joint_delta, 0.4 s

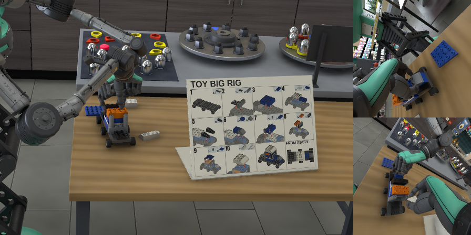R joints 43 22 -47 101 57 -75 -20, 452 26 142, 1 0 -100, 30 95 0, 4, tips 15 33 124, 16 60 126, 6 44 74, -10 40 66, -21 39 60. L joints 64 43 -78 78 112 -91 -146, 421 152 70, 8 -40 -91, 98 20 -1, 15, tips 15 -26 124, 15 -67 126, 6 -45 63, -10 -42 56, -22 -42 51. Torso joints 306. Base. Camera 350 -1650 969, 15 88 -46, 99 -12 8

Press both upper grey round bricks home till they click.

R474512490537481507521496t500506500i500493500m500500500r500500500l500500499 L500501500501500500501485t502487497i502513497m500500500r500501500l500500500 B500500500
